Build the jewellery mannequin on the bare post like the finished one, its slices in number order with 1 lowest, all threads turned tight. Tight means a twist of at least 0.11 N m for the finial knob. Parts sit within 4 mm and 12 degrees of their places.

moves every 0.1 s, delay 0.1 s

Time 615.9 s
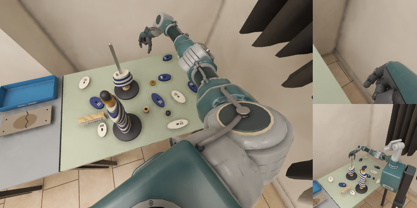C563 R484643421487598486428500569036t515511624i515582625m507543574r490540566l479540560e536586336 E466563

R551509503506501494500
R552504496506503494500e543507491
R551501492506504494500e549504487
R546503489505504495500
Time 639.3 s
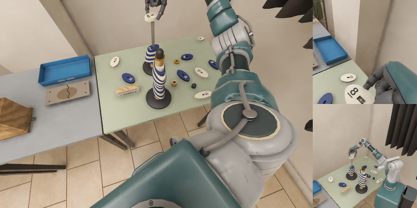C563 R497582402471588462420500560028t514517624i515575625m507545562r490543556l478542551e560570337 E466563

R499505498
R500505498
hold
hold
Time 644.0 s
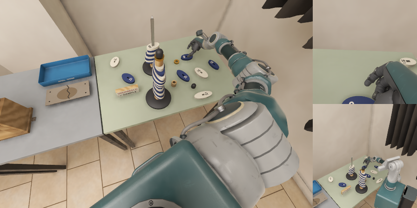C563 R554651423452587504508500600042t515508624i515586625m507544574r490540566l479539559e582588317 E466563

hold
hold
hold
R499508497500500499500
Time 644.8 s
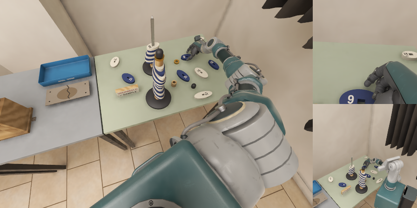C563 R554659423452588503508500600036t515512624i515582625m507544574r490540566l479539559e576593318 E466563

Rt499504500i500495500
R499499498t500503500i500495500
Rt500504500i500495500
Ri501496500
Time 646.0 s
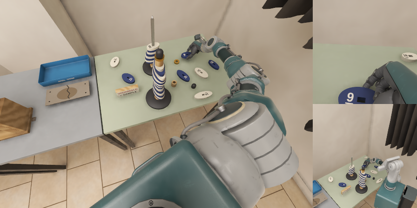C563 R553654423452588504508500600029t515516624i515576625m507544568r490540561l479540555e579591317 E466563

R478443497500497500500
R473445497500496500500m500500497r500501498l500501498
R470447496500494500500
R470447496500492500500
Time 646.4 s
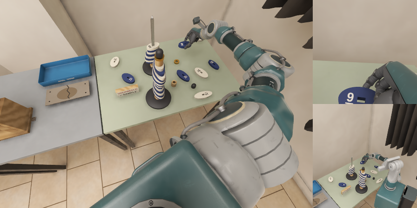C563 R544632422453588501503500600029t515516624i515576625m507544564r490540558l479540552e587579317 E466563

R470447495500491501500m500501499r500501499l500501499
R469448494500490501500
R469448492500490501500
R469448490500491500500r499501499
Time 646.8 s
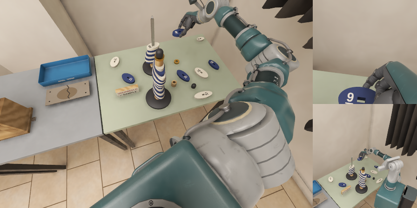C563 R532611420453588495491500600029t515516624i515576625m507545563r490541557l478542551e587574320 E466563

R470449488500492500500
R470450486500493500500
R469451483500494501500
R467453481500496501500
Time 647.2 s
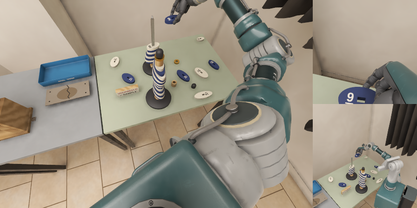C563 R518588415454588490479500598029t515516624i515576625m507545563r490542556l478542551e582570325 E466563

R463459477500497500500
R460466475500498500500e489495509
R460479475e491497507
R466491477
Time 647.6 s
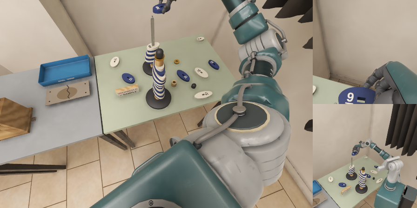C563 R505575407454588489477500597029t515516624i515576625m507545563r490542556l478542551e579568328 E466563

R476505483
R487511490
R495510496
hold
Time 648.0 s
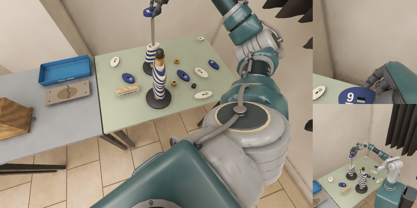C563 R496577401454588489477500597029t515516624i515576625m507545563r490542556l478542551e578569329 E466563

hold
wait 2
R500501499500499500500
R501503499500498500500
R501505499500498500500
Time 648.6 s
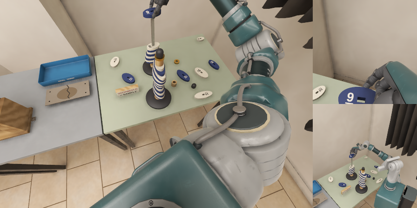C563 R496578402454588489476500597029t515516624i515576625m507545563r490542556l478542551e578569328 E466563

R501505499
R500504499
R499504499501500500500t503522496r500501499
R499505498
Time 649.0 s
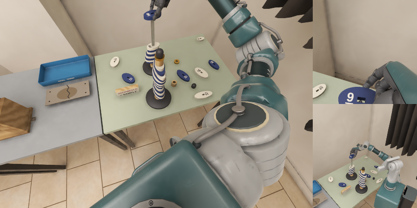C563 R497580402454588488474500597029t515516624i515576625m507545563r490542556l478542551e578570328 E466563

R500505498
R500504498
R500504498
R499505498t500521496
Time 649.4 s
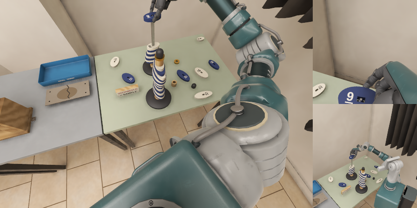C563 R497583402454588488474500597029t517516624i515576625m507545563r490543556l478542551e579570327 E466563

R499505498
hold
hold
R500499499
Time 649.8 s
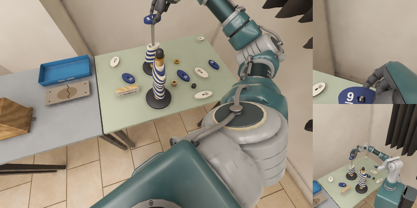C563 R497585402454588488474500597029t516516624i515576625m507545563r490543556l478542551e579571327 E466563

hold
R500500499
R500508498
R500520498
R500533498
R499543498
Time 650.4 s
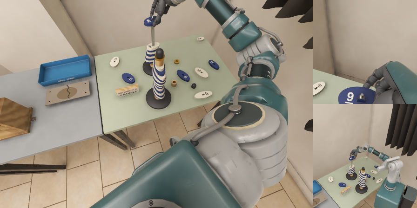C563 R497588402454588488474500597029t516516624i515576625m507545563r490543556l478542551e580572326 E466563

R499547498
R500546498
R500539499
R500532499
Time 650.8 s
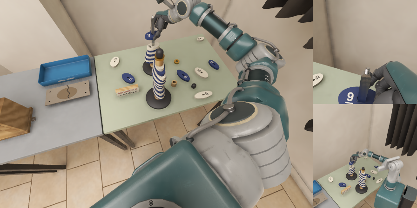C563 R497607402454588488474500597029t516516624i515576625m507545563r490543556l478542551e581577323 E466563

R499522498
R500515498t500516497i501485497
R500507498t500505499i500495499
R500503499t500499500i500501500
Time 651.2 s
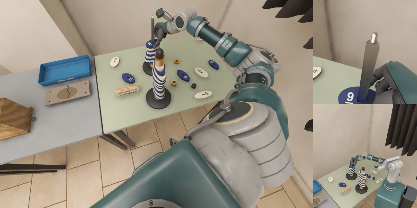C563 R497617401454588488474500597029t516516624i515576625m507545563r490543556l478542551e581580322 E466563

Rt500499500
Rt500498500i501502500
Rt500498500i500502500
Rt500496500i500504500
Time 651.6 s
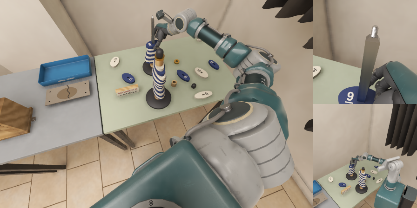C563 R497618402454588488474500597033t516514624i515579625m507545563r490543556l478542551e581581322 E466563

Rt500497500m500500502r500499501l500499501
R500497498t499498500m500499505r500499502l500500503
R502485499500502500500t499494500i500507500m500498507r500498506l500499503
R504470499500504500500t499494500i500507500m500499507r500499504l501498506
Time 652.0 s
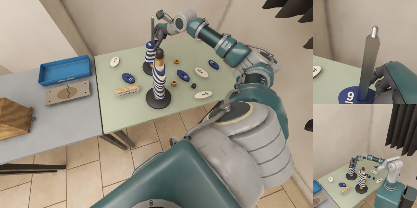C563 R497618402454588488474500597038t516511624i515582625m507544566r490542557l478541553e581581322 E466563

R503454498500509500500m500500506
R501446496500513500500r500498503l500500503
R496441494500516500500r500498503l500500502
R492442493500517500500r500499503
